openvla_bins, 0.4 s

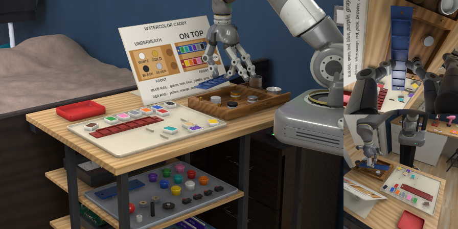R 174 -147 2011, 1 95 32, 81 18 -56, 23, tips 0 -25 176, 30 110 167, 0 22 178, -30 117 164. Camera 639, -1 -95 -33

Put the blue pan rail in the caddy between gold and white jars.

140 147 148 129 170 143 13 128 128 128 128 128 128 128 128 128 128 128 128
